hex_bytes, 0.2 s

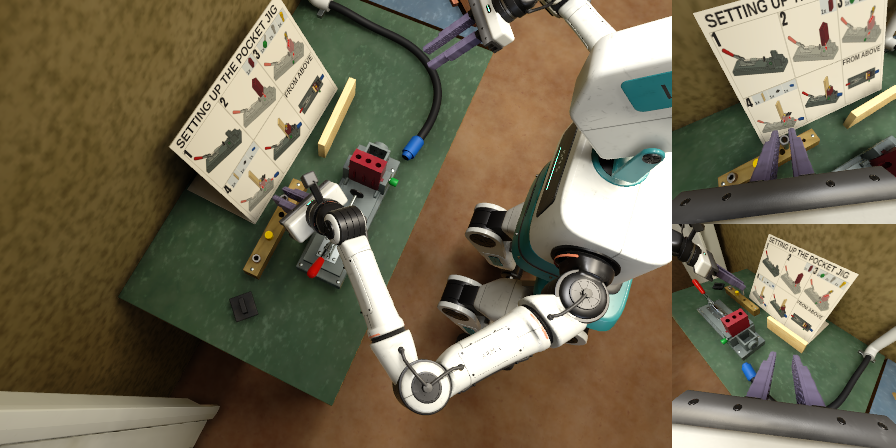R 207 961 710, -70 70 -14, -19 0 98, 29. L -115 1070 427, -50 71 49, 71 2 70, 18. Base. Camera 2015, 0 95 32, 100 0 0

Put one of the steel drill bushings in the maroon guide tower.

800800800800800800C508D99A66B48637CA865FFF800800800
